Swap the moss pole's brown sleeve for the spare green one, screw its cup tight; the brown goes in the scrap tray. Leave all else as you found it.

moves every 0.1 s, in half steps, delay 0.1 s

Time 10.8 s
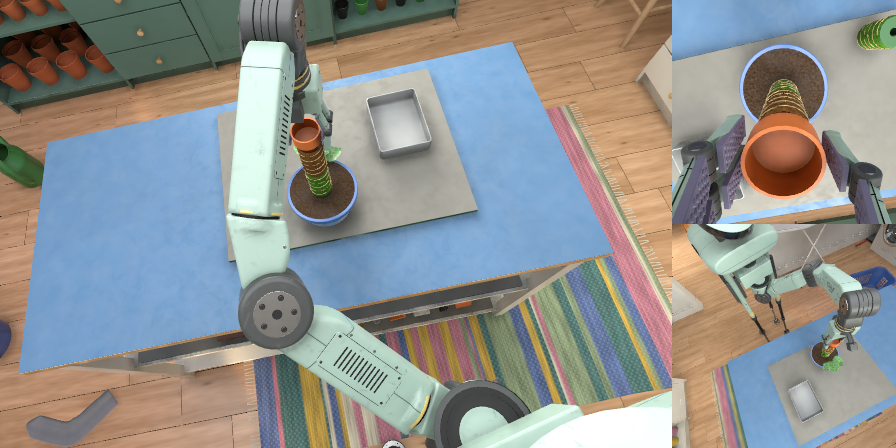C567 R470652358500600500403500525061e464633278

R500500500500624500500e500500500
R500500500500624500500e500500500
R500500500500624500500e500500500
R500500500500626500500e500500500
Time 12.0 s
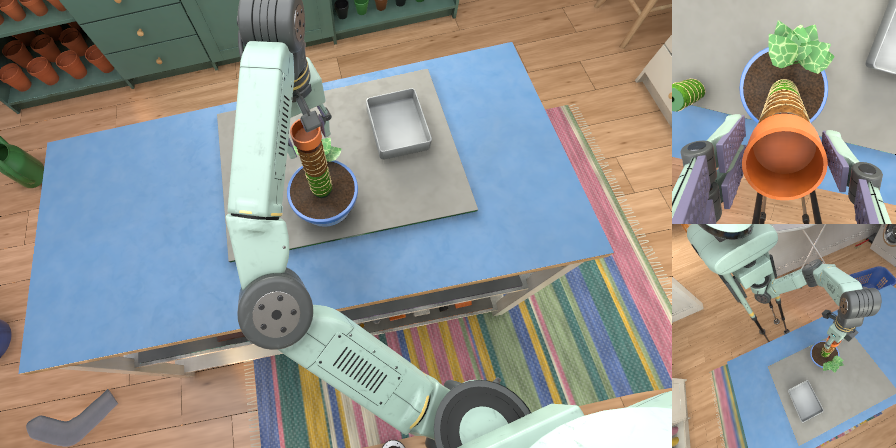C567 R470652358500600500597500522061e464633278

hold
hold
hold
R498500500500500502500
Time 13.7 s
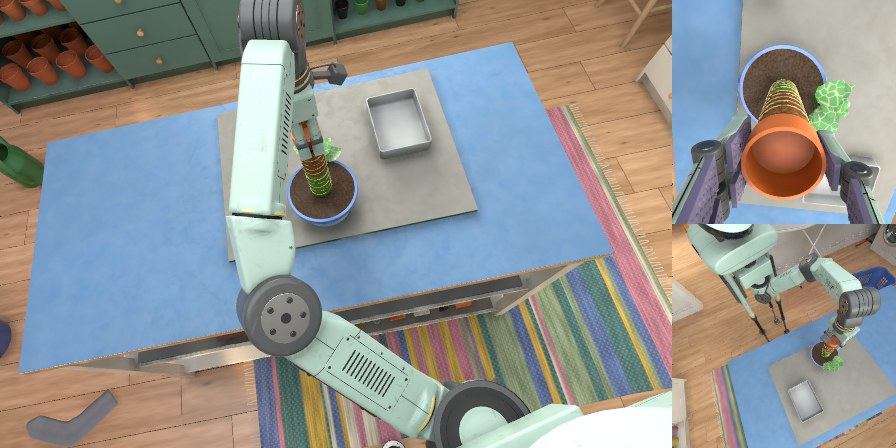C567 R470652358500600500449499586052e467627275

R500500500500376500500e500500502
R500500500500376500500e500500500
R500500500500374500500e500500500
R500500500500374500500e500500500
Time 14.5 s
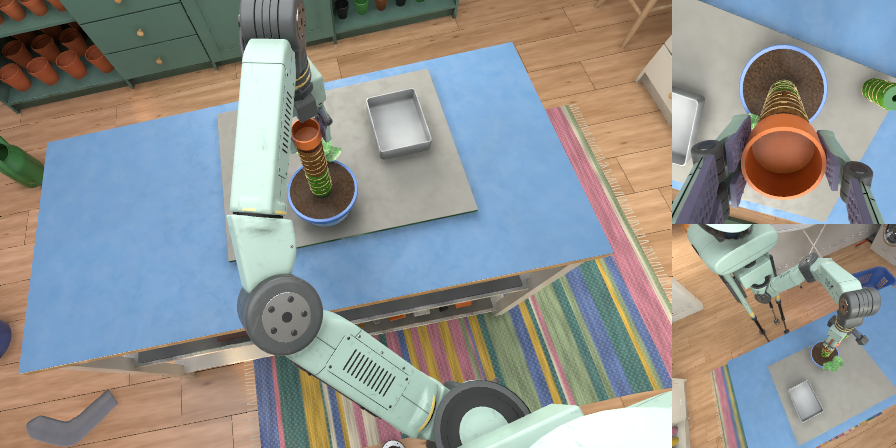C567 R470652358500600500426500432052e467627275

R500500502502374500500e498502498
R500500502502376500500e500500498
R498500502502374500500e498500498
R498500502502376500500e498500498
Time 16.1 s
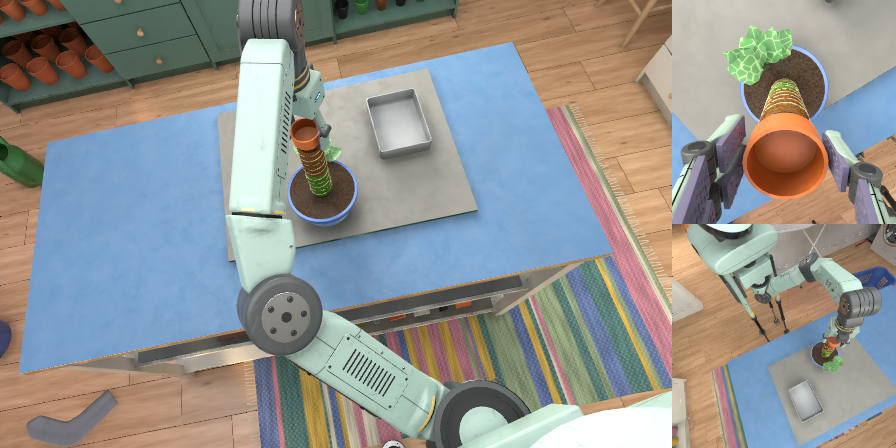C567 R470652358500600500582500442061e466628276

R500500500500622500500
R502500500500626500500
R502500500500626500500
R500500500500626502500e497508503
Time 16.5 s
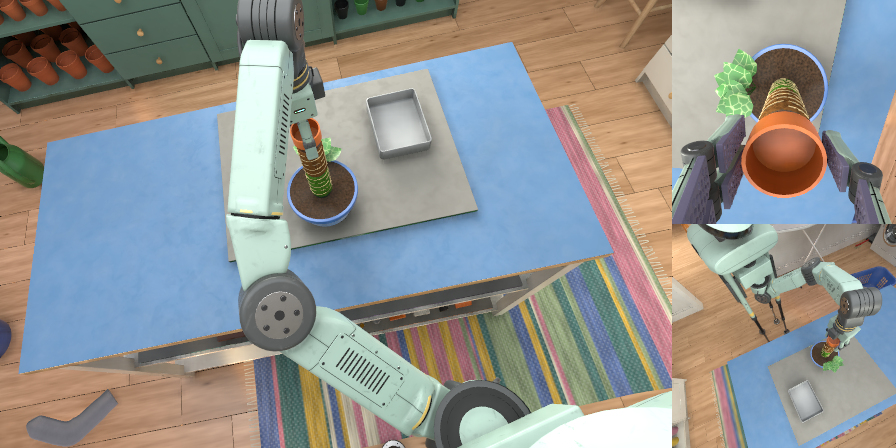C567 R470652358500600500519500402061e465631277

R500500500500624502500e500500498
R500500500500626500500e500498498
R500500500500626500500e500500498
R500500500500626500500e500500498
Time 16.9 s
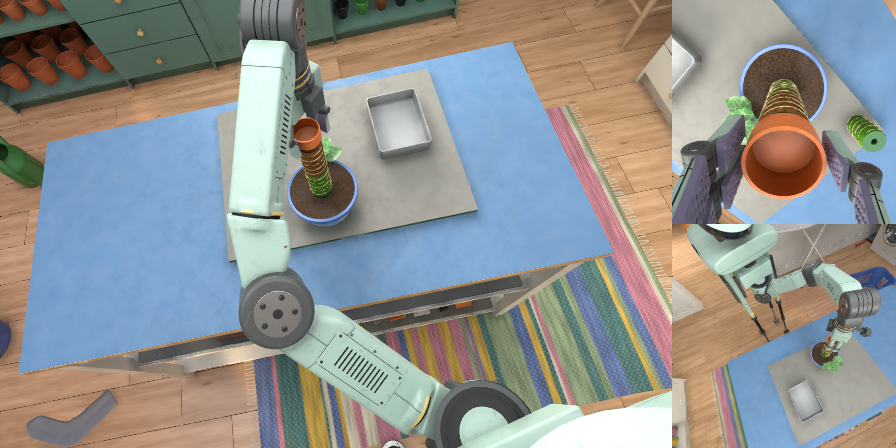C567 R470652358500600500435500424061e465632278

R500500500500626500500e500500500
R500500500500624500500e500500500
R500500500500622500500e500500500
R500500500500622500500e500500500
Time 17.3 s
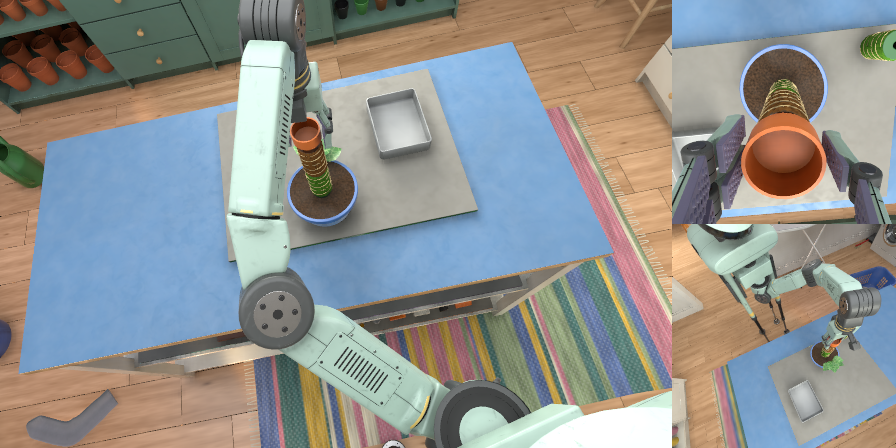C567 R470652358500600500401500514061e465632278

R500500500500626500500e500498502
R500500500500626500500e500500500
R500500500500624500500e500500500
R500500500500626500500e500500500
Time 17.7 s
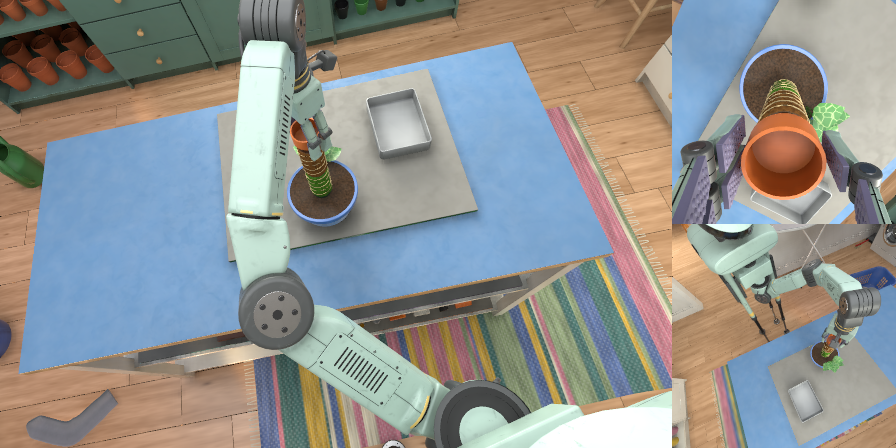C567 R470652358500600500449500586061e465632278

R500500500500624500500e500500500
R500500500500626500500e500500500
R500500500500624500500e500500500
R500500500500624500500e500500500
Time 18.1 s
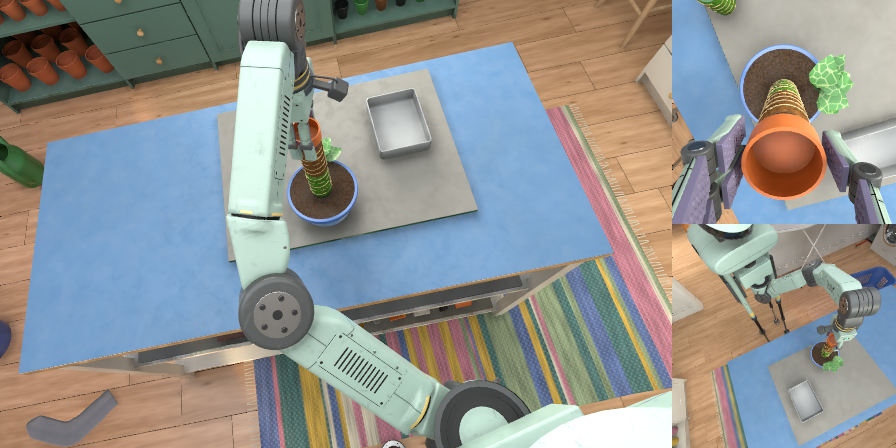C567 R470652358500600500535500594061e465632278

R500500500500624500500e500500500
R500500500500624502500e500500500
R500500500500618502486e500500500
R500500500500578500500
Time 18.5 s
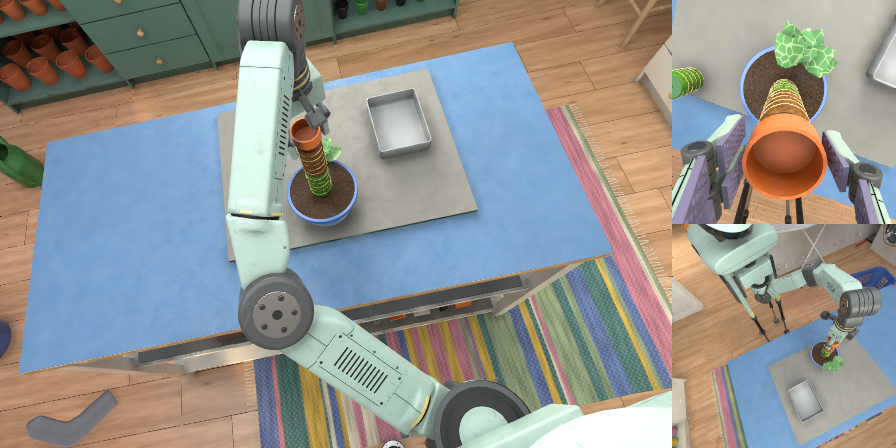C567 R470652358500600500591500542061e465632278

hold
R500500500500504500500
hold
hold
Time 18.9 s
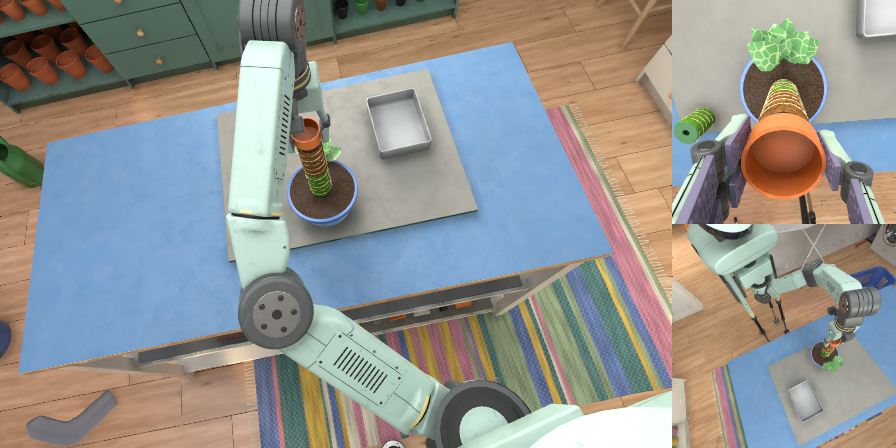C567 R470652358500600500600500509052e464633278

hold
hold
R498502500500450500500
R498502500500402500500
R498502500500376500500e509476486
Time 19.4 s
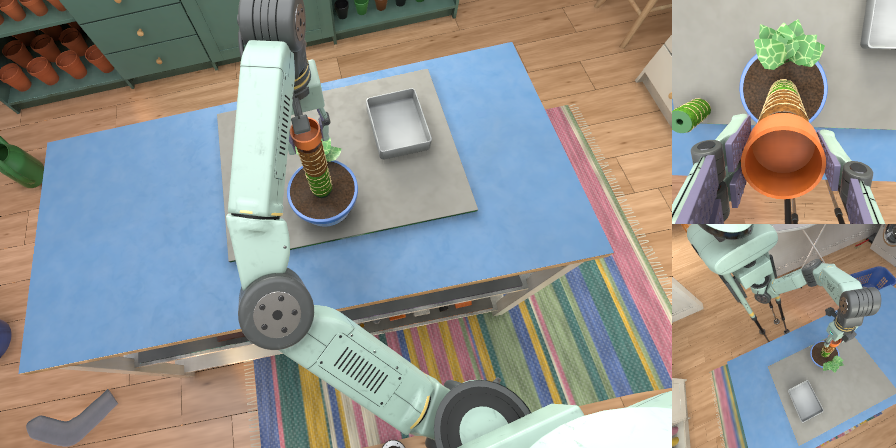C567 R470652358500600500591500541052e465631277

R498502500500374500500
R498502500500374500500
R498502500500376500500
R498500500500374500500e502494498
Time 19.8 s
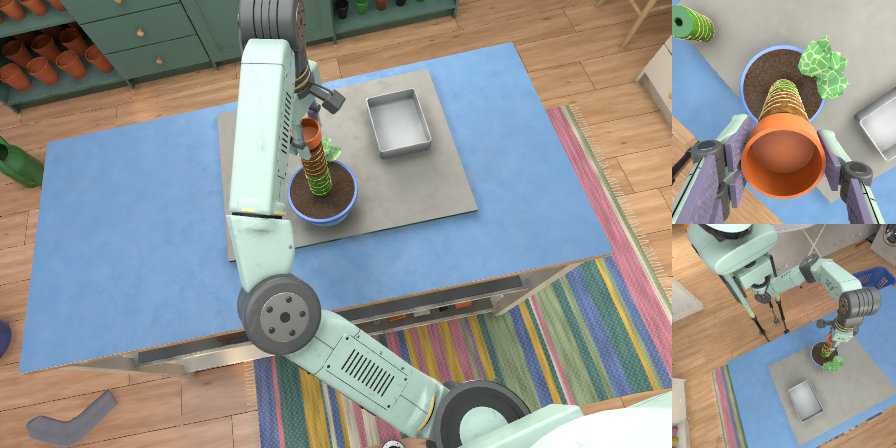C567 R470652358500600500526500597052e467626275

R498500500500374500500e500502502
R500500500500374500500e498504502
R500500500500372500500e500500500
R500500500500374500500e500500500
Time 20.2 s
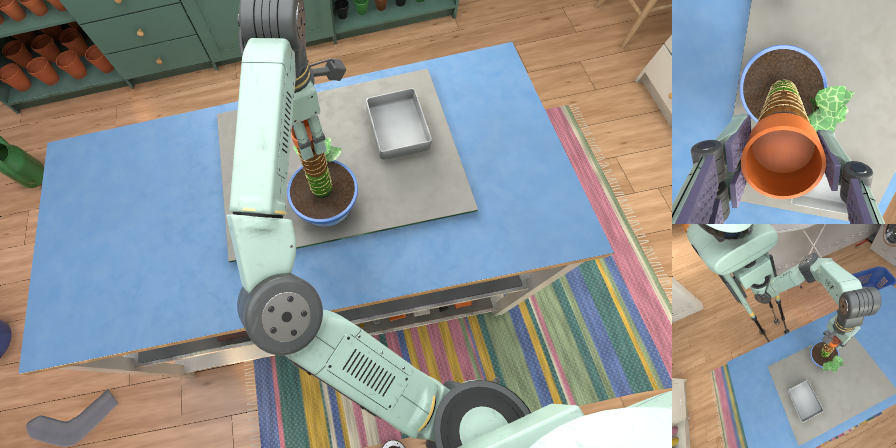C567 R470652358500600500440500580052e467627275

R500500500500374500500e500500498
R500500500500374500500e500500498
R500500500500374500500e501500496
R500500500500378500500e498502498
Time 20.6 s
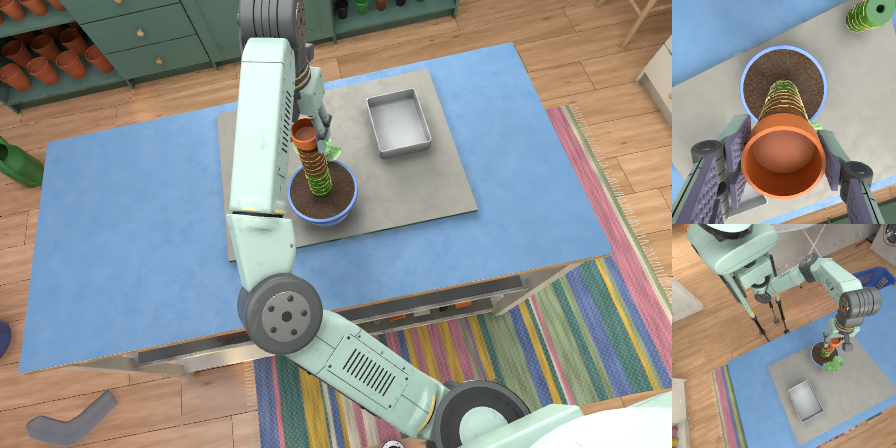C567 R470652358500600500400500503052e467627275

R500500500502376500500e498502500
R500500500502376500500e498502498
R500500500500374500500e500500500
R500500502500372500500e500498500
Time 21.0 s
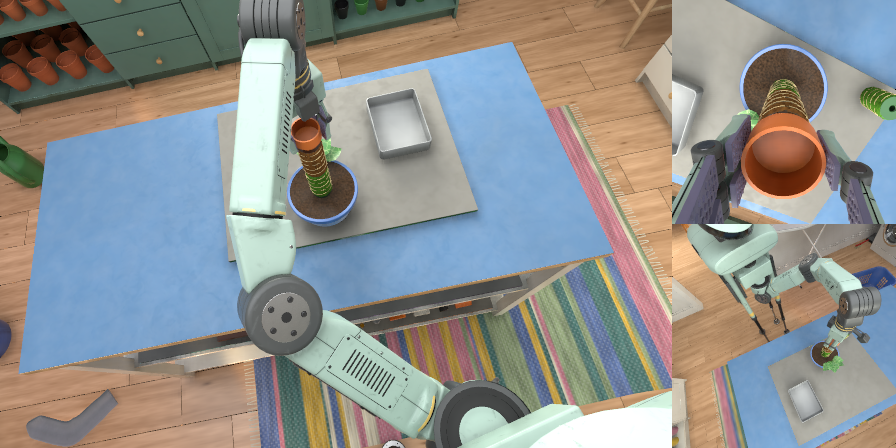C567 R470652358500600500435500424052e467627275

R500500502500376500500e500500500
R500500502500376500500e500502500
R500500502500374500500e500502498
R500500502502376500500e500500498
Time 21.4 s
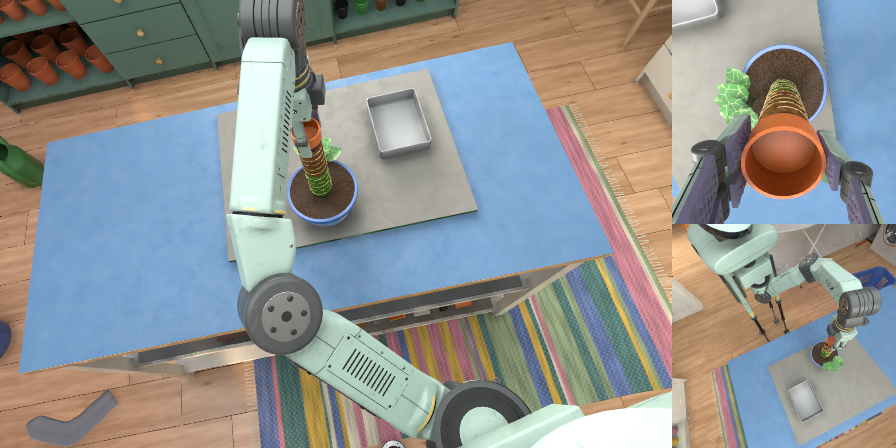C567 R470652358500600500518500402052e467627275

R498500502502376500500e500500498
R498500502500376500500e500500500
R498500502500384500510e500500500
R498500502502422500509
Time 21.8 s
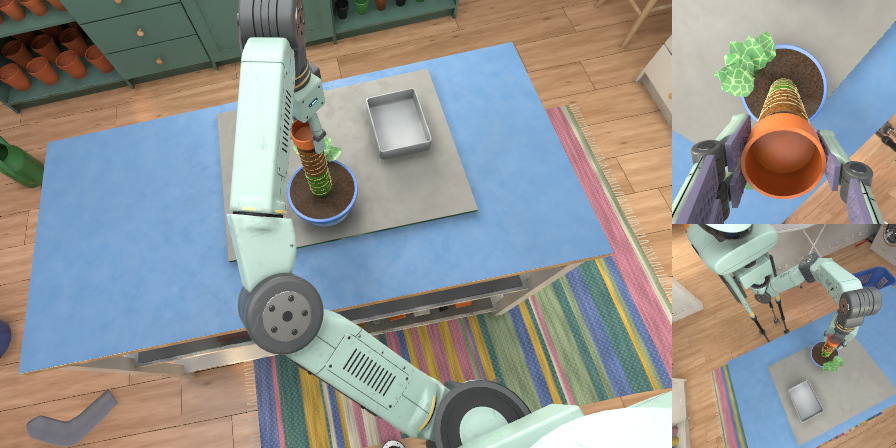C567 R470652358500600500587500450053e467627275

R500500500502470500500
R502500500500494500500
hold
hold
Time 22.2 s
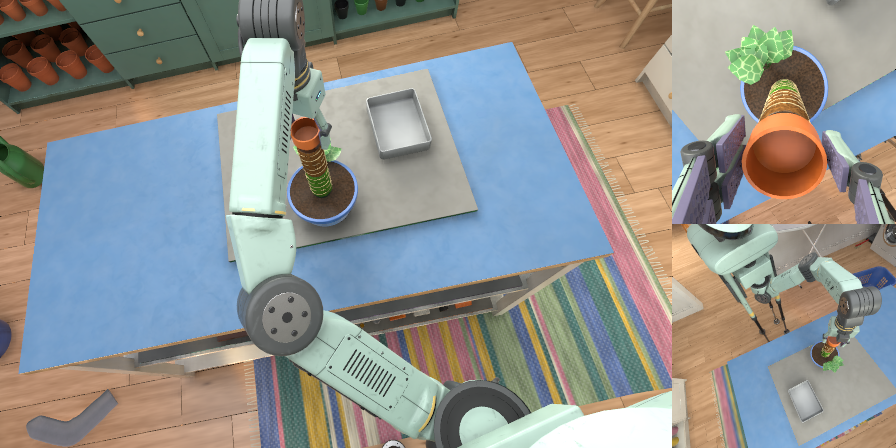C567 R470652358500600500593500463061e467626275

hold
R500500498500550500500
R500500500500600500500
R500500500500626500500
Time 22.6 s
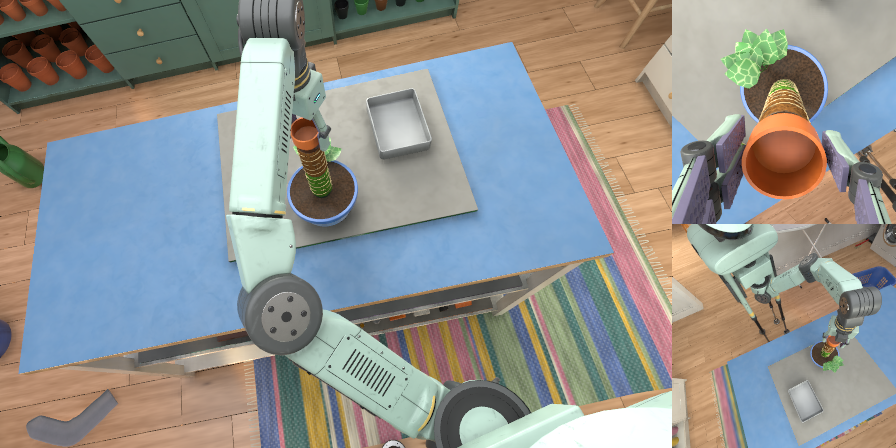C567 R470652358500600500582500442061e467627275

R500500500500624500500
R500500500500624500500
R500502500500624502500
R500502500500624502500e497506503
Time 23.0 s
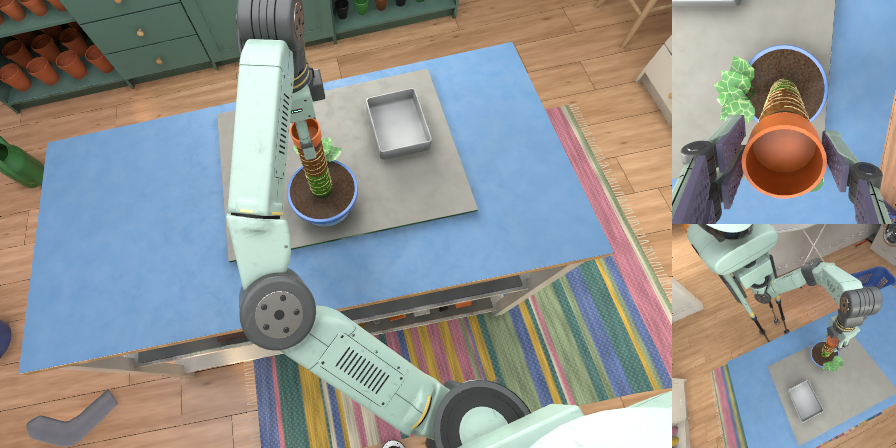C567 R470652358500600500495500400061e465632278

R500500500500622500500e500498498
R500498500500626500500
R500500500500626500500e500500500
R500502500500624500500e500496498
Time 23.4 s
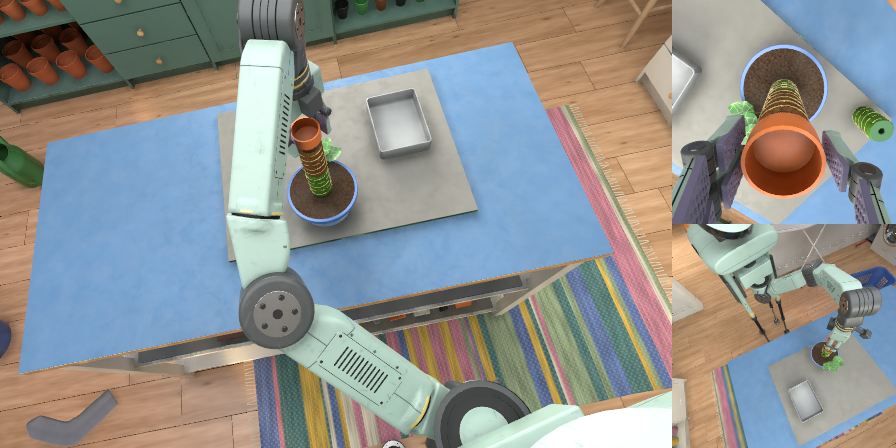C567 R470652358500600500419500441061e465632278

R498500500500622500500e500496498
R500498500500626500500e500500500
R500500500500626500500e500500500
R500500500500624500500e500500500
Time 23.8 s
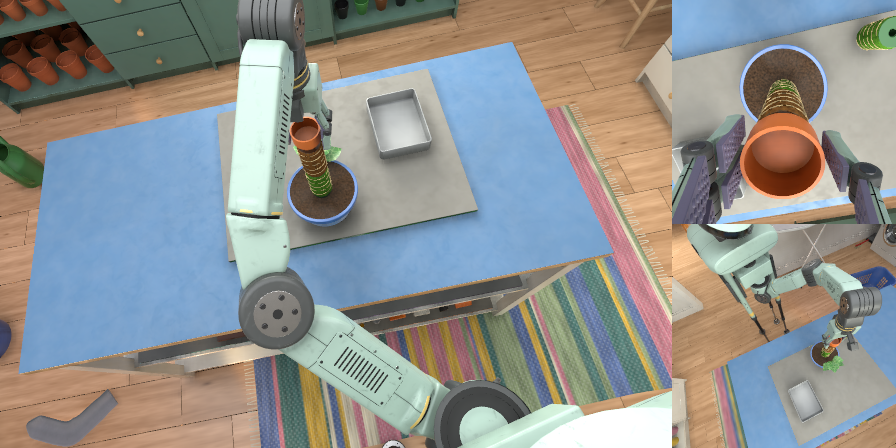C567 R470652358500600500403500526061e465632278

R500500500500624500500e500500500
R500500500500626500500e500500500
R500500500500624500500e500500500
R500500500500626500500e500500500
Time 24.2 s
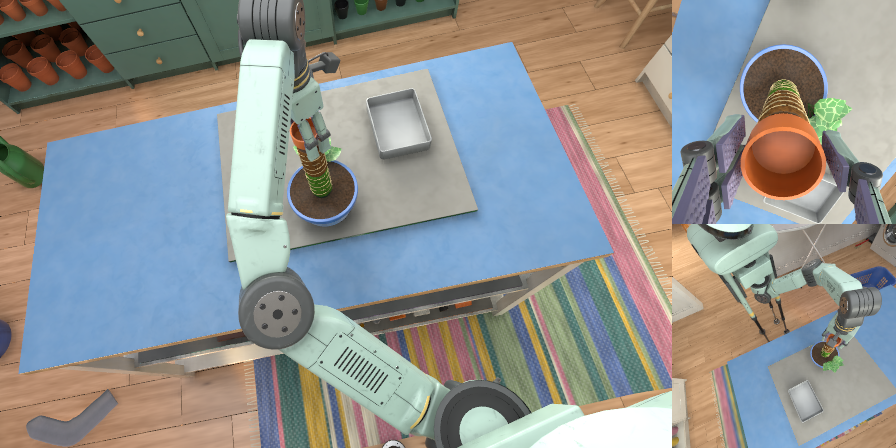C567 R470652358500600500458500591061e465632278

R500500500500626500500e502500500
R500500500500624500500e502500500
R500500500500624500500e500500500
R502500500500624500500e500498500
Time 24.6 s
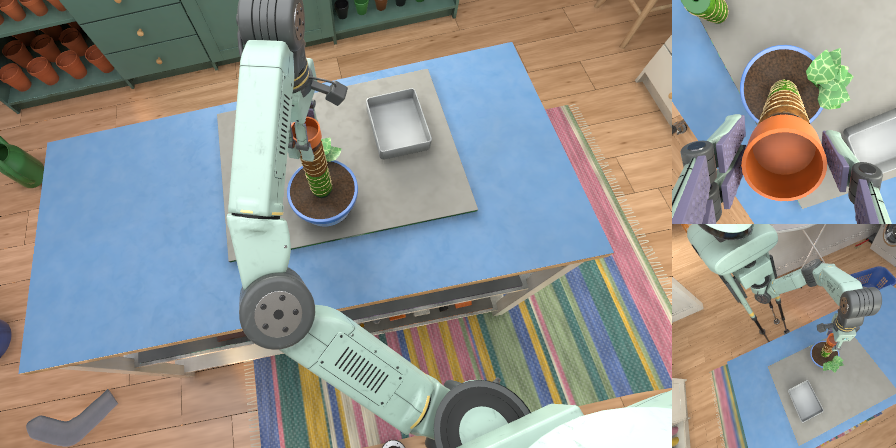C567 R470652358500600500546500589061e465632278

R500500500500624500500e500500500
R500500500500626500500e500500500
R500500500500618500486e500500500
R500500500500576500500
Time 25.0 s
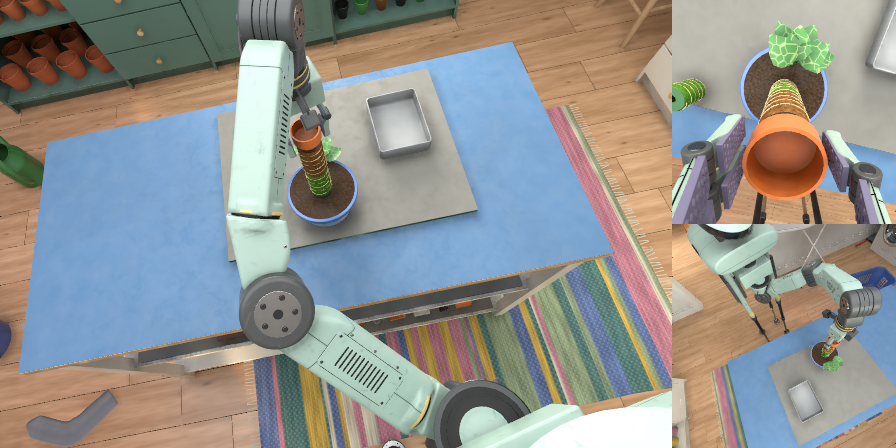C567 R470652358500600500597500522061e465632278

R500500500500530500500
hold
hold
hold
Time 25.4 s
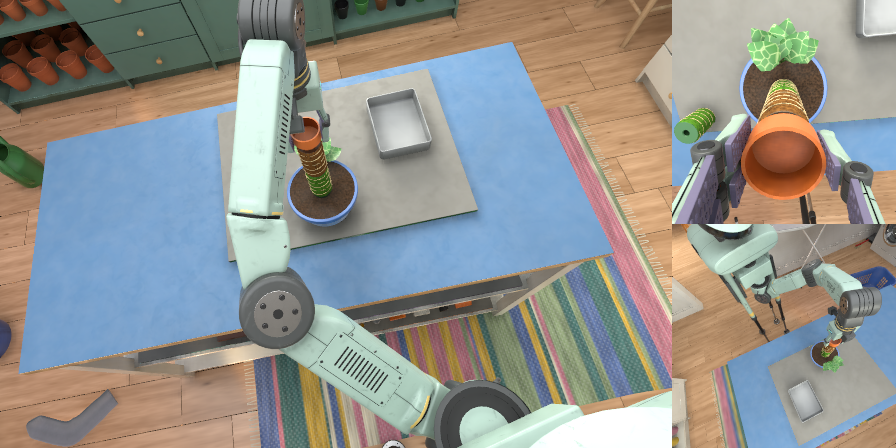C567 R470652358500600500600500509052e465632278

hold
R498500500500450500500
R498500500500400500500
R498500500500378502500
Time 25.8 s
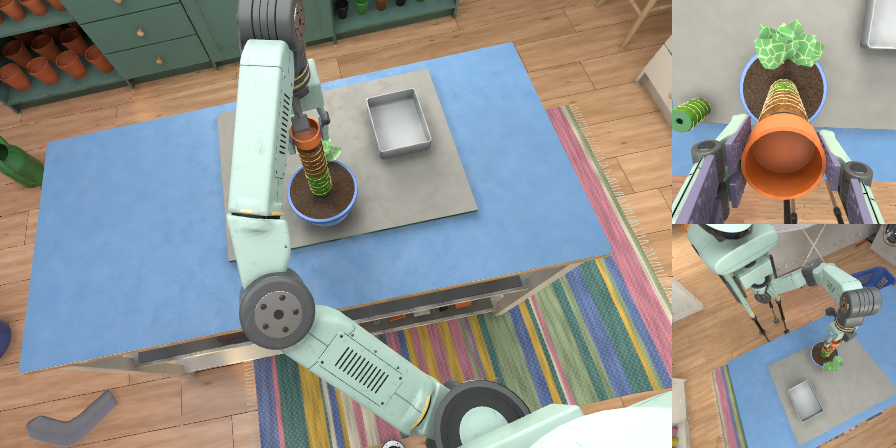C567 R470652358500600500595500532052e465632278

R498500500500376500500
R500500500500372500500
R500500500500374500500
R500500500500374500500e505492497
